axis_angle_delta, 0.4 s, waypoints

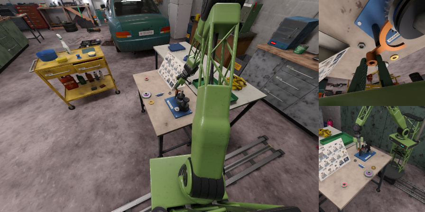R 795 -49 131, 13 40 -91, -96 29 -1, 25. Base. Camera 16 186 793, 65 -7 -76, -11 -99 0

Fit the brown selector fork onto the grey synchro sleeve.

position: -0.8 -0.2 -0.2; rotation: -0.27 0.96 -0.04 0.3; gripper: 1.3
base: 0.0 0.0 0.0
